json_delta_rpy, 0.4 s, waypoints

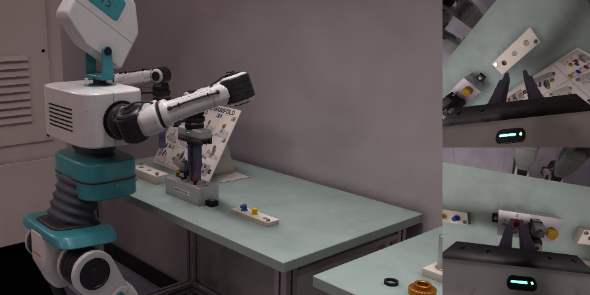R 339 -133 909, 0 0 -100, -2 100 0, 14. L 412 180 956, 0 0 -100, 52 85 0, 38. Base. Camera -839 -1777 1462, 60 77 -22, 79 -62 0

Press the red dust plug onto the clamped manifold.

{"right": {"position": {"x": 0.0, "y": 0.0, "z": -13.6}, "rotation": {"roll": 0.1, "pitch": -0.1, "yaw": 0.0}, "grip": 0.00}, "base": {"forward": 0.1, "left": 0.1, "turn_left": 0.0}}
